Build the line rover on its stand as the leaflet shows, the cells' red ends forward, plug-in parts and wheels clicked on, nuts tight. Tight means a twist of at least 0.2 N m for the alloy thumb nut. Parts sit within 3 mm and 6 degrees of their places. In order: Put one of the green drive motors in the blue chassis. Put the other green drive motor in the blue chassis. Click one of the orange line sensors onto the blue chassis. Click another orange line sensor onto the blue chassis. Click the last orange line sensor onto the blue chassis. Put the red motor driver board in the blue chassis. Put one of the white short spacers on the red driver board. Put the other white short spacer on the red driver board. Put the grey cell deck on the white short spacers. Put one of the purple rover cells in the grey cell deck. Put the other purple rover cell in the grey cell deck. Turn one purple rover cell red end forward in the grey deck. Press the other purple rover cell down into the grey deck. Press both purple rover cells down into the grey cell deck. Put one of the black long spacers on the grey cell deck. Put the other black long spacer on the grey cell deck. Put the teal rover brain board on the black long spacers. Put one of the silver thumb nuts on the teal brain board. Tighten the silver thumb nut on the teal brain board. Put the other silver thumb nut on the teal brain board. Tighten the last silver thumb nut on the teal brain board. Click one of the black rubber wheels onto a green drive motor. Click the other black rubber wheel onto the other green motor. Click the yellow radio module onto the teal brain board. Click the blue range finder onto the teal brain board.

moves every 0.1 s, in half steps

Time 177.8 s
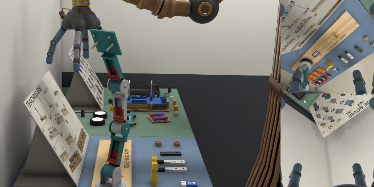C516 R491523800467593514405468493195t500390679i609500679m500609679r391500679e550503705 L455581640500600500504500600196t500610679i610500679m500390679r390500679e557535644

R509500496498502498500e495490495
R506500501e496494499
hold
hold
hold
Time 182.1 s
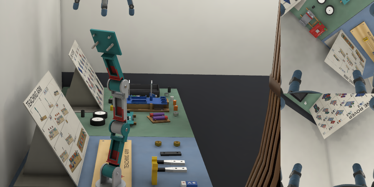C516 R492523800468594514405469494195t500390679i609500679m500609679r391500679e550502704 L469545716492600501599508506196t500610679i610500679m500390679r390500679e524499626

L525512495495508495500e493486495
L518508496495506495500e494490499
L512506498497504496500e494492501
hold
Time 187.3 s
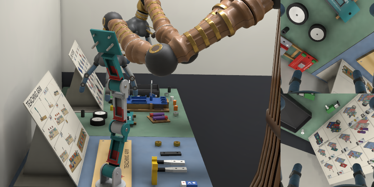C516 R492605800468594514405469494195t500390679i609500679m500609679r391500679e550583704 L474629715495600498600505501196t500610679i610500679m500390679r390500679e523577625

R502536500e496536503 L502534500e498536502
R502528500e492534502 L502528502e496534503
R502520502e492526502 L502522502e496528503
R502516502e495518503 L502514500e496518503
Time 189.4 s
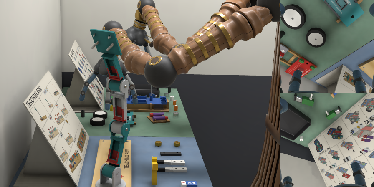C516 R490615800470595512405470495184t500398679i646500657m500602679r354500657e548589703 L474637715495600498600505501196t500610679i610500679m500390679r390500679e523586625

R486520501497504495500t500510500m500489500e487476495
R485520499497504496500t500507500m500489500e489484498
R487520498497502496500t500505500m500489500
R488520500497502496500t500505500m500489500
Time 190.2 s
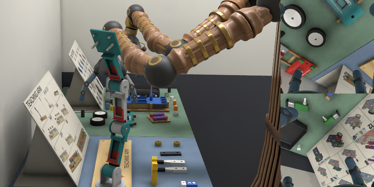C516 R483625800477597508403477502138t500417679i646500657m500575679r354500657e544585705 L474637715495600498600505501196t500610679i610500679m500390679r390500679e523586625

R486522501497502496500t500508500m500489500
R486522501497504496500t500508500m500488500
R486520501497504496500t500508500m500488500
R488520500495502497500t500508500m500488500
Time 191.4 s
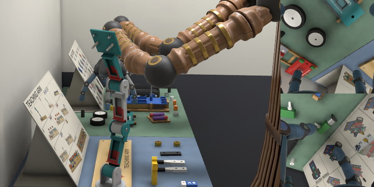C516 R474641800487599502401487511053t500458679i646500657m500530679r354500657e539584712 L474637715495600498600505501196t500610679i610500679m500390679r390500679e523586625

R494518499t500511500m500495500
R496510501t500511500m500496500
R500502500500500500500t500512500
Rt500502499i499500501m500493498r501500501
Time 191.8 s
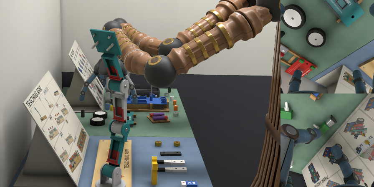C516 R473643800488599501401488511033t500472679i646500657m500525679r354500657e538585713 L474637715495600498600505501196t500610679i610500679m500390679r390500679e523586625

Rt500508495i496500504m500484492r504500504
Rt500503500i501500500m500501500r499500500
Rt500506499i499500501m500496498r501500501
Rt500508497i494500505m500491495r506500505
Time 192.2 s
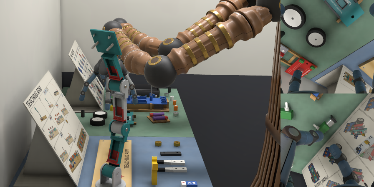C516 R473643800488599501401488511021t500477677i644500659m500518676r356500659e538585713 L474637715495600498600505501196t500610679i610500679m500390679r390500679e523586625

R500498500t500499501i501500499m500505502r499500499
Rt500498501i502500498m500504502r498500498
R502498500t500495504i504500496m500511506r496500496
Rm500506503
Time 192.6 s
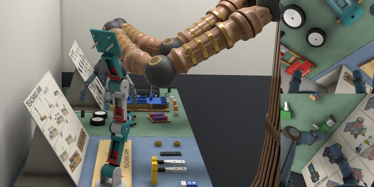C516 R473643800488599501401488511026t500476678i645500658m500522678r355500658e538585713 L474637715495600498600505501196t500610679i610500679m500390679r390500679e523586625

Rt500499501
R502508500
R504524499
R504536499e505510503
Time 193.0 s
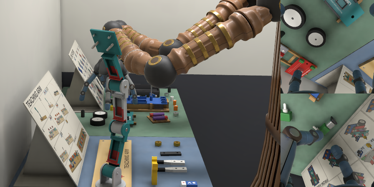C516 R473646800488599501401488511029t500476679i646500657m500524679r354500657e539586713 L474637715495600498600505501196t500610679i610500679m500390679r390500679e523586625

R504544499
R504544499
R504536501
R502528500
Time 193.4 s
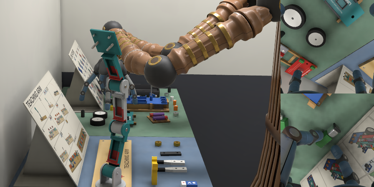C516 R473655800488599501401488511029t500476679i646500657m500524679r354500657e541589714 L474637715495600498600505501196t500610679i610500679m500390679r390500679e523586625

R502522500
R502514500
hold
hold
Rt500502500m500497500
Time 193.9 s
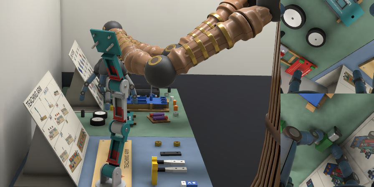C516 R473658800488599501401488511029t500476679i646500657m500524679r354500657e542591714 L474637715495600498600505501196t500610679i610500679m500390679r390500679e523586625

Rt500505500m500495500
Rm500494500
Rt500505500m500494499
Rt500505500m500494499
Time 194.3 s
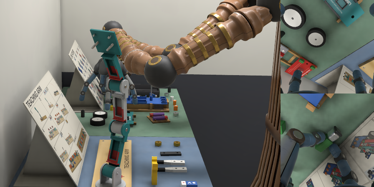C516 R473658800488599501401488511017t500481679i646500657m500518679r354500657e542591714 L474637715495600498600505501196t500610679i610500679m500390679r390500679e523586625

Rt500505500m500494500
Rt500502498m500495497
Rt500507495i497500503m500487492r503500503
Rt500513491i494500505m500479486r506500505
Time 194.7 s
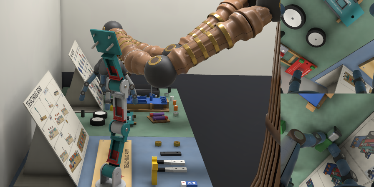C516 R473658800488599501401488511014t500482679i644500659m500516678r356500659e542591714 L474637715495600498600505501196t500610679i610500679m500390679r390500679e523586625

Rt500515491i492500506r508500506
Ri492500506r508500506
Ri492500506r508500506
Ri492500505r508500505
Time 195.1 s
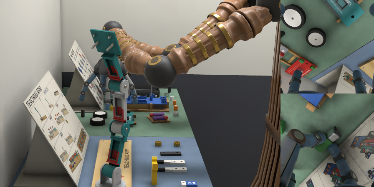C516 R473658800488599501401488511013t500483678i634500666m500515678r366500666e542591714 L474637715495600498600505501196t500610679i610500679m500390679r390500679e523586625

Ri492500505r508500505
Ri492500505r508500505
R502496500i493500504r507500504
R502476500i493500504r507500504
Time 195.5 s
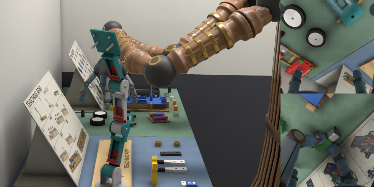C516 R473658800488599501401488511013t500483678i625500672m500515678r375500672e542591714 L474637715495600498600505501196t500610679i610500679m500390679r390500679e523586625

R502452500i493500504r507500504e485476497
R502424500e476464495
R504402499500498500500i494500503r506500503e474460495
R508392498500490498500e475460497
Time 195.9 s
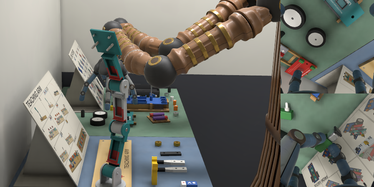C516 R473640800488599501401488509013t500483678i618500676m500515678r382500676e538585712 L474637715495600498600505501196t500610679i610500679m500390679r390500679e523586625

R515392495502480498500e477458497
R529410490504462497500e480444482
R540434484503444495500e482428469
R543458479505436493500e489430466
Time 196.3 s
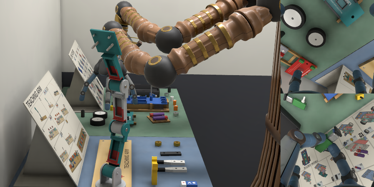C516 R480622797489599499403489476013t500483678i617500676m500515678r383500676e535572707 L474637715495600498600505501196t500610679i610500679m500390679r390500679e523586625

R545476479505434493500e498444468
R547490478503434493500e504462471
R547498480503432493500e505462473
R547500480503432495500e510482478
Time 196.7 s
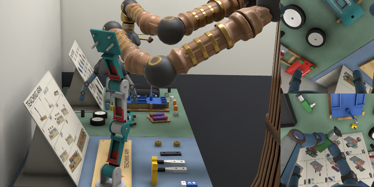C516 R489620792493600498428493431013t500483678i617500676m500515678r383500676e535562700 L474637715495600498600505501196t500610679i610500679m500390679r390500679e523586625

R547500478501434496500e512488479
R547506480501434496500e512486479
R545514481499434496500e515504485
R545534481499436496500e524536489
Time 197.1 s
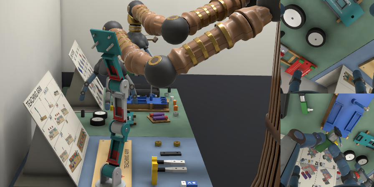C516 R499623787497600495471495404013t500483678i617500676m500515678r383500676e539561695 L474637715495600498600505501196t500610679i610500679m500390679r390500679e523586625

R541552481499440496500e531552490
R532570487498456498500e528556496
R521580492498474498500e525552503
R509568496500488498500e517538505
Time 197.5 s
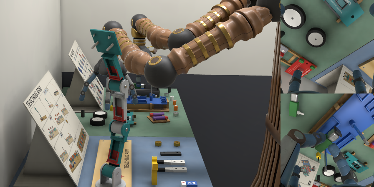C516 R505639784501600494500494400013t500483678i617500676m500515678r383500676e546573693 L474637715495600498600505501196t500610679i610500679m500390679r390500679e523586625

R504546499500496500500e509522504
R504522501
hold
hold
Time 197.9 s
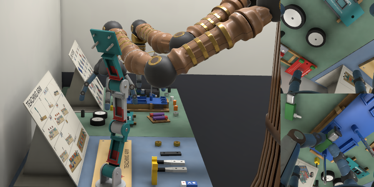C516 R505643784501600494501494400013t500483678i617500676m500515678r383500676e547576693 L474637715495600498600505501196t500610679i610500679m500390679r390500679e523586625

hold
R500500498502500502500
R500504498502498502500
R502506500
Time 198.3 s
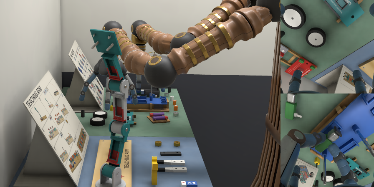C516 R505644784500600495502495400013t500483678i617500676m500515678r383500676e548576693 L474637715495600498600505501196t500610679i610500679m500390679r390500679e523586625

R504506499
R502504500
R502506500
R502508500
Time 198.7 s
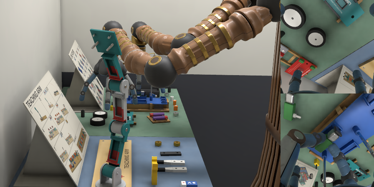C516 R505646784500600495502495400013t500483678i617500676m500515678r383500676e549577693 L474637715495600498600505501196t500610679i610500679m500390679r390500679e523586625

R502508502
R502506502
R502504500
R502502500
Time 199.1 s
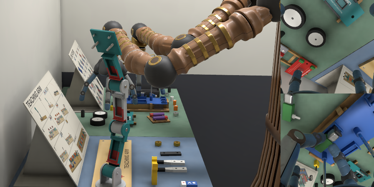C516 R505647784500600495502495400013t500483678i617500676m500515678r383500676e549578693 L474637715495600498600505501196t500610679i610500679m500390679r390500679e523586625

hold
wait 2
R502504502
R502508502t500515491i499500501m500482489r501500501
R502506500
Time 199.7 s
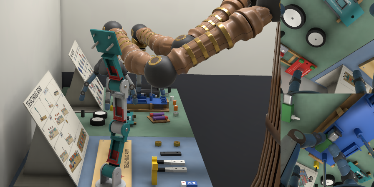C516 R505648784500600495502495400013t500483678i616500676m500515678r384500676e550579693 L474637715495600498600505501196t500610679i610500679m500390679r390500679e523586625

Rt500511494m500486493
Rt500504498m500495498
Rt500499500i501500499m500501500r499500499
Rt500499500
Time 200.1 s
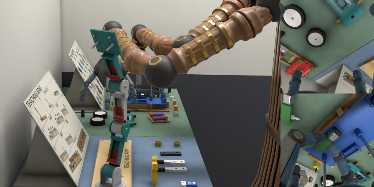C516 R505649784500600495502495400015t500482678i616500677m500517679r384500677e550579693 L474637715495600498600505501196t500610679i610500679m500390679r390500679e523586625

Rt500498499m500501499
Rt500498499m500502499
Rt500494500i505500498m500507500r495500498
Rt500491501i515500492m500511501r485500492
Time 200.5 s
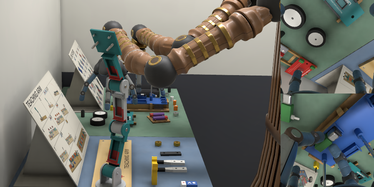C516 R505649784500600495502495400021t500478678i618500676m500519678r382500676e550579693 L474637715495600498600505501196t500610679i610500679m500390679r390500679e523586625

Rt500493501i517500490r483500490
Ri516500490r484500490
Ri513500491r487500491
Ri510500493m500501500r490500493
